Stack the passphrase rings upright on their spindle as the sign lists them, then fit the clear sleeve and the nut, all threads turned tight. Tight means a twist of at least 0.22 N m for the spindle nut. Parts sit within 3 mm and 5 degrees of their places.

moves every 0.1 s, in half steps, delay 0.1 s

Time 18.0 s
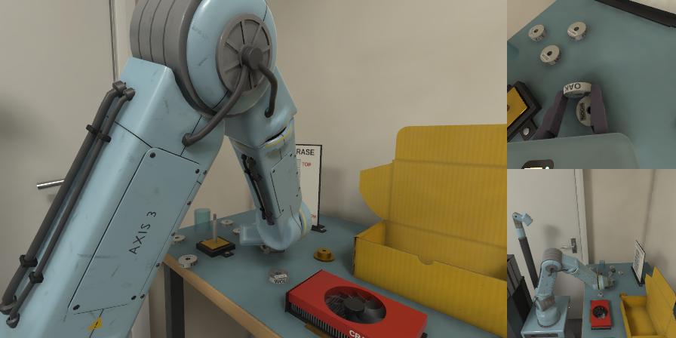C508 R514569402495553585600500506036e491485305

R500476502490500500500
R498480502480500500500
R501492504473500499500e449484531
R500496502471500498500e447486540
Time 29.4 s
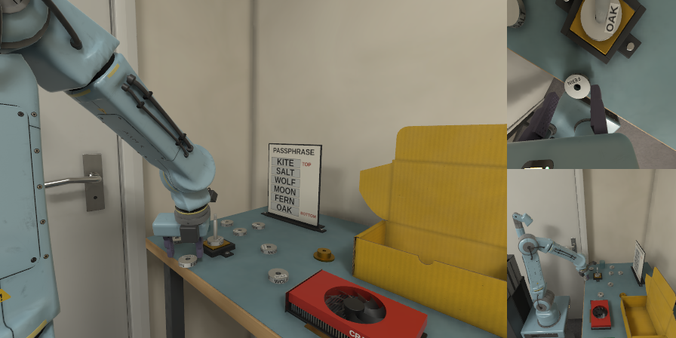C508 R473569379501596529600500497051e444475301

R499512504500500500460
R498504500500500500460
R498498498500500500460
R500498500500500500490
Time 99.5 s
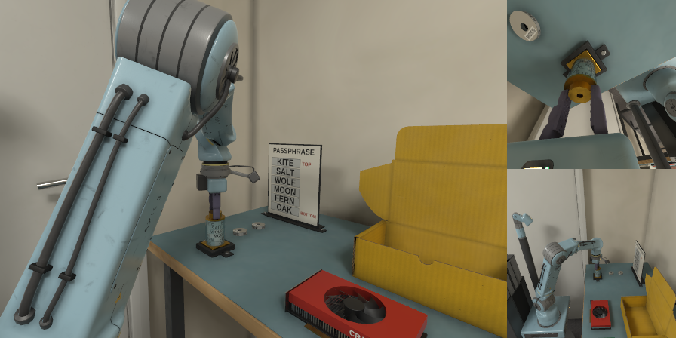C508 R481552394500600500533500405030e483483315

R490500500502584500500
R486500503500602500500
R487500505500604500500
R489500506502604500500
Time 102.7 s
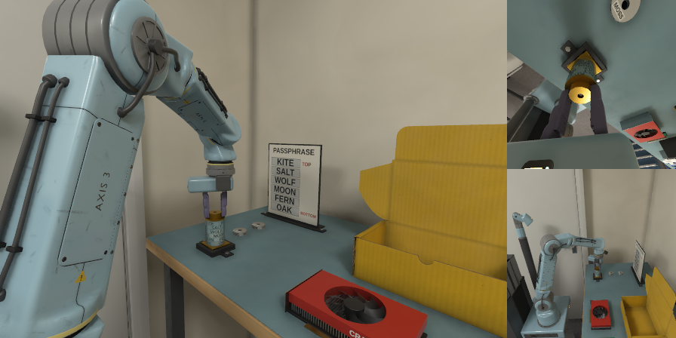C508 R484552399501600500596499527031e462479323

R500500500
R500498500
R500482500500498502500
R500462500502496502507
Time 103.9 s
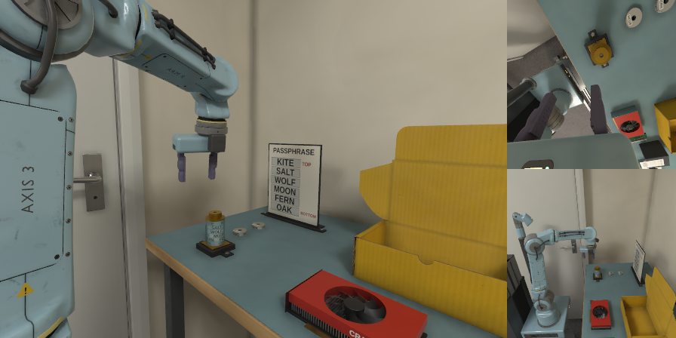C508 R478527388492598515587500550055e449475306

hold
hold
hold
hold
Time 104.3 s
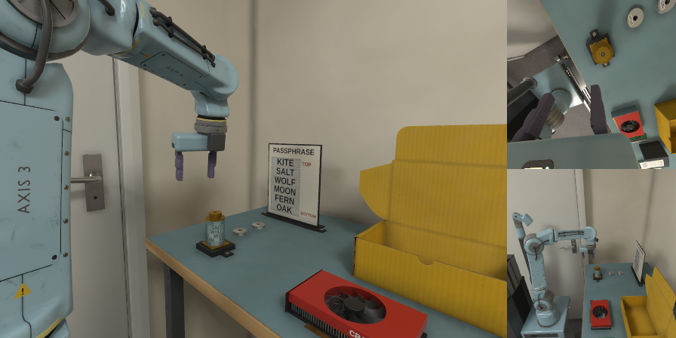C508 R478527388491598515586500551058e449475306

hold
hold
hold
hold
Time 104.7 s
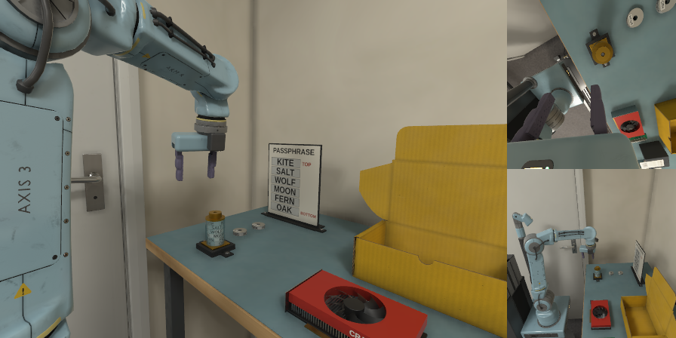C508 R478527388491598515586500550058e449475306

hold
hold
hold
hold
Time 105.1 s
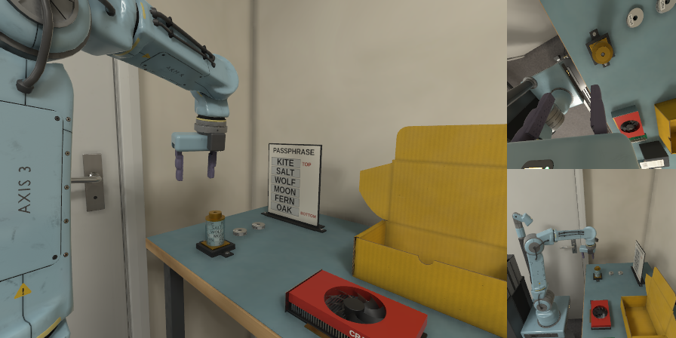C508 R478527388491598515586500550058e449475306

done
